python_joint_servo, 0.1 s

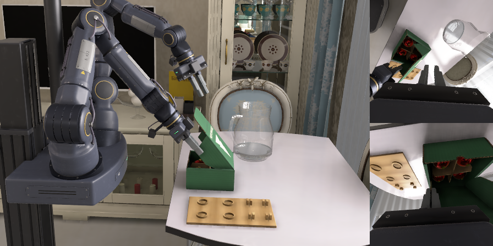R joints -87 62 -55 124 -45 -2 97, 432 6 889, 66 -2 -75, 3 100 1, 2. L joints 26 1 42 117 -32 42 -26, 438 181 1049, 47 -8 -88, 75 56 36, 14. Torso joints 486. Base. Camera 451 -1414 1413, -5 96 -29, 100 5 1
right.servo_j([-1.516, 1.076, -0.957, 2.161, -0.780, -0.030, 1.686])
right.gripper.move(0.002)
left.servo_j([0.446, 0.017, 0.726, 2.037, -0.563, 0.739, -0.453])
left.gripper.move(0.014)
torso.move(0.486)
base.move(0.000, 0.000, 0.000)

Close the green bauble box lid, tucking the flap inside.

right.servo_j([-1.513, 1.074, -0.955, 2.161, -0.780, -0.032, 1.686])
right.gripper.move(0.000)
left.servo_j([0.366, 0.095, 0.775, 1.993, -0.663, 0.844, -0.439])
left.gripper.move(0.054)
